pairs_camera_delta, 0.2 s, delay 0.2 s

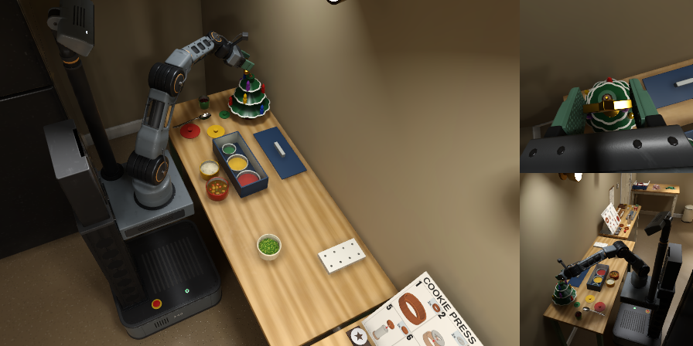R -53 -471 1747, 74 23 63, 30 73 -61, 56. Base. Camera 1397, 6 -61 -79

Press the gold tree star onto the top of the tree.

position x=-8 y=-11 z=+16 rotation rx=+2.1 ry=+1.5 rz=+6.2 grip=-10
